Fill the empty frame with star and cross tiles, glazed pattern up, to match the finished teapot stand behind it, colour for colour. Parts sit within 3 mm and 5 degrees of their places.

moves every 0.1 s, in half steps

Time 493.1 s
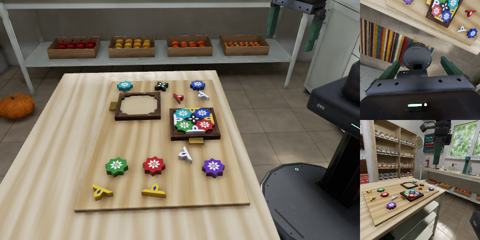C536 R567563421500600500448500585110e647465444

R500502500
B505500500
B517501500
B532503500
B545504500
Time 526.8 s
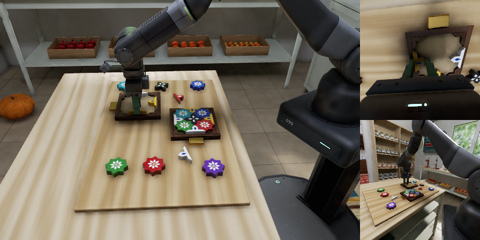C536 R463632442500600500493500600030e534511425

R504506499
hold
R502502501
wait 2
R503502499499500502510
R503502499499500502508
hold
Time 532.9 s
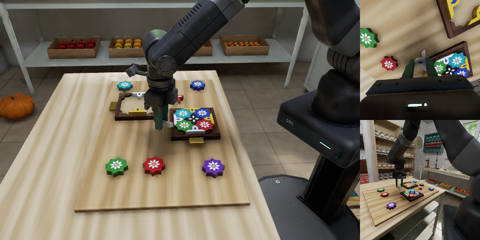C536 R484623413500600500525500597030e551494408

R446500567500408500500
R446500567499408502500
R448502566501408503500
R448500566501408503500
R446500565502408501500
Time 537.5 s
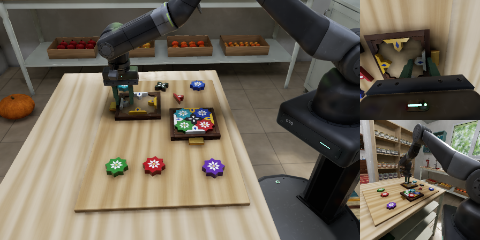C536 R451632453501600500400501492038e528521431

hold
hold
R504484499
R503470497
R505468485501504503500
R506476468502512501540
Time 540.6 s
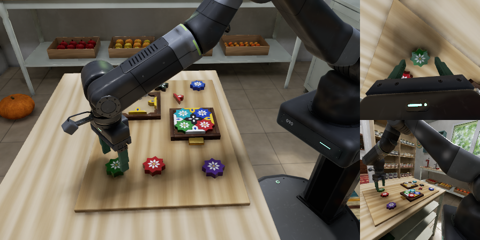C536 R457629380500600501432500573078e536517391

R504520501
R504526501
R504524501500500500460
R504516501499500502460
R503508499499500502460
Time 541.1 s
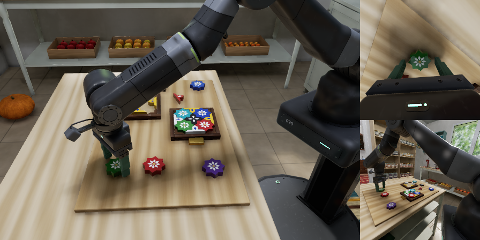C536 R457634380500600500432500573078e535520391

hold
R504502499500500500460
R504500501500500500490
R504500501500500500490
R503500499500500500490
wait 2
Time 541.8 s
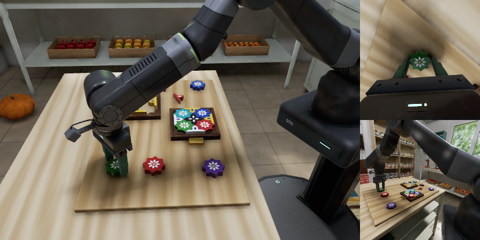C536 R457635380500600500431500573061e535520391

hold
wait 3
R504472501
R503446503
R504442514
R503458532
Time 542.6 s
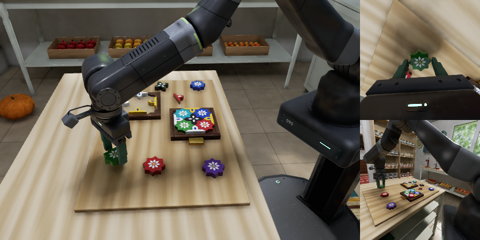C536 R457625383500600500431500573061e537515393

R500476567500498500500
R499490598500496500500
R498496615500496500500
R499500617502496501500
R499500617502496501500
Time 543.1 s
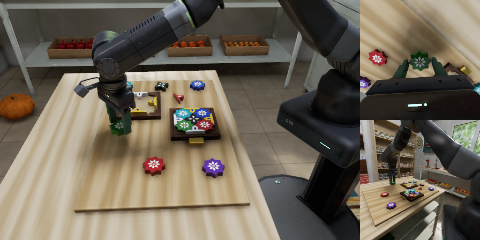C536 R456623411500600500429500570061e536511407

R499498617500496500500
R499500617500496500500
R499500617502494501500
R499504617
R500508615500496500500
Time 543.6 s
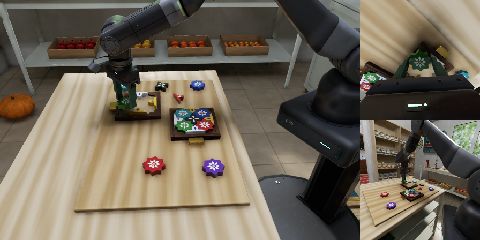C536 R455623443500600500426500567061e534511424

R500514607500496500500
R501518592
R499516563501498503500
R503512532
R503506511
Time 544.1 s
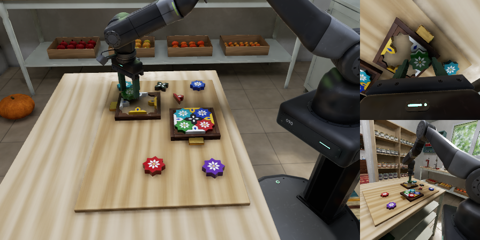C536 R454627462500600500425499566061e531516436

hold
hold
hold
hold
hold
R503498497
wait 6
R504502499
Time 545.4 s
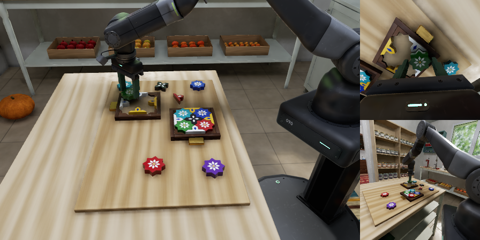C536 R454627462500600500425499566061e531516436

R504504501
R504506501500498500500
R504508499
R504510499500500500500
R504510499
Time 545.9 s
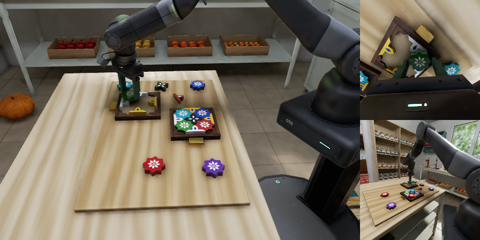C536 R454629462500600500424500565061e531517436

R503510499
R503510499
R503510499
R504510501
R502508501
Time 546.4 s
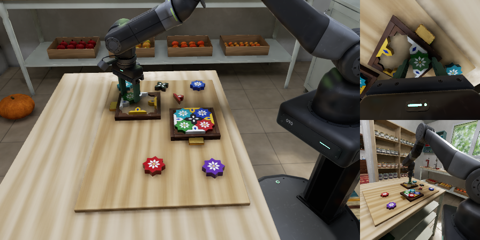C536 R454632462500600500424500565061e530519436

hold
hold
R503500499500500500510
R503500499500500500508
hold
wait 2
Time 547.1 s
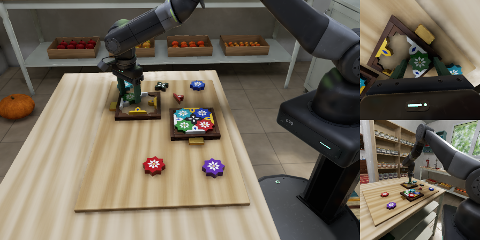C536 R454632462500600500424500565071e529519436

hold
hold
hold
R504486499
R506470502
R517468507
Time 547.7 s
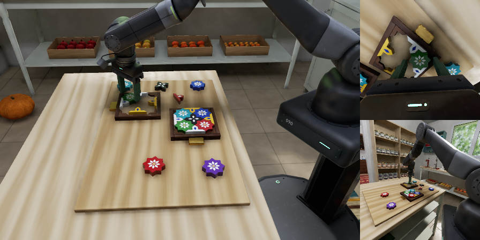C536 R454629462500600500424500565069e531517436

R536478513500500500508
R564486528500498500500
R591492543500496500500
R606498550
R610500549500498500500
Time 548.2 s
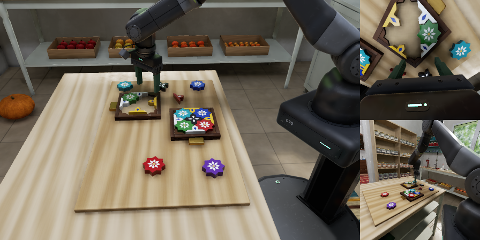C536 R473625471500600500423500564077e540505441

R610500549500496500500
R610500551500496500500
R610504551501496498500
R609508548
R601512546500498500500
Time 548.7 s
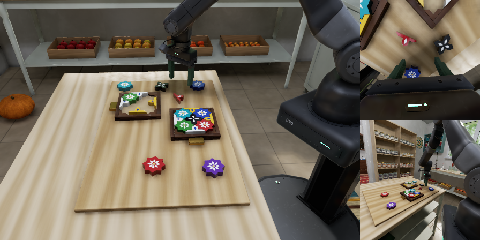C536 R502626485500600500421500561077e553495450

R588514540500496500500
R561512525
R534508513
R515506505
hold
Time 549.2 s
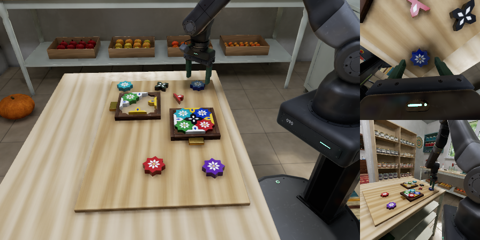C536 R516629491500600500420500560077e557493455

hold
hold
hold
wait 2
R504510501
R504520501
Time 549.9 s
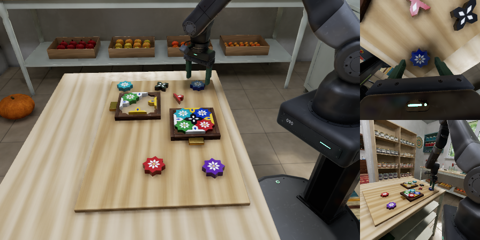C536 R516630492500600500420500560077e557493455

R504526499
R503526499500500500460
R503518499500500500460
R502508501502500501460
hold
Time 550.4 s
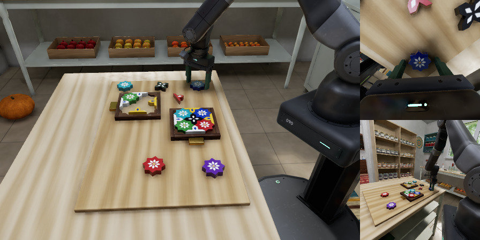C536 R516635492500600501420500560077e554496457

hold
hold
hold
hold
R503500499499500502460
R503500499499500502490
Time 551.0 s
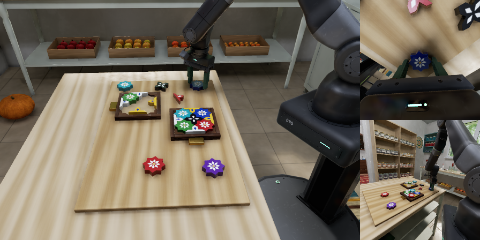C536 R516635492500600501420499560061e554496457

R503500499500500500490
R503500499500500500490
hold
R504486499
R504460499
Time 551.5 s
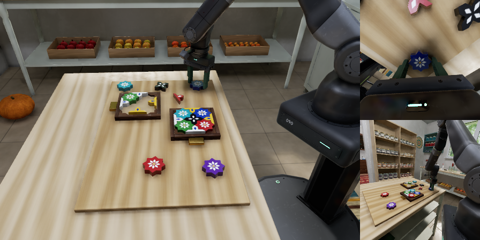C536 R516634492500600500420499560061e555495456

R498446493
R488450484
R468466467500502500500
R446482445
R432494429500502500500
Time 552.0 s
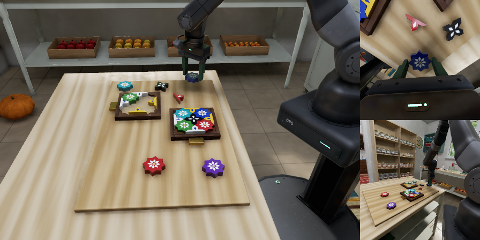C536 R509623485500600501421499561061e558490449

R426498423500504500500
R426500423
R426500423498504499500
R426504421
R426508421499504502500
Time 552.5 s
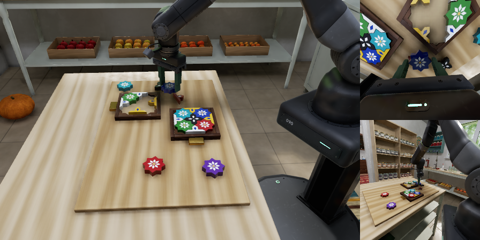C536 R488623463501600500423500563061e548495437

R429512426
R435516432499502502500
R449516449499502502500
R472514468
R490508486
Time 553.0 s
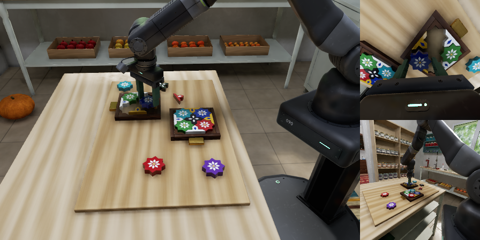C536 R472627447500600501424500565061e540503428

R499504496
hold
R503500499
hold
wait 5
R502504501500502500500
